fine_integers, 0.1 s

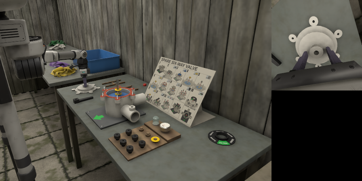R 692 466 807, 1 0 -100, 46 89 0, 62. Base. Camera 50 -892 1310, 60 72 -37, 76 -65 -3
69205,46602,80749,7361,30465,32,6195,0,0,0

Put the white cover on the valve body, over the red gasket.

69153,46555,80164,7357,30450,47,6195,3,3,-2
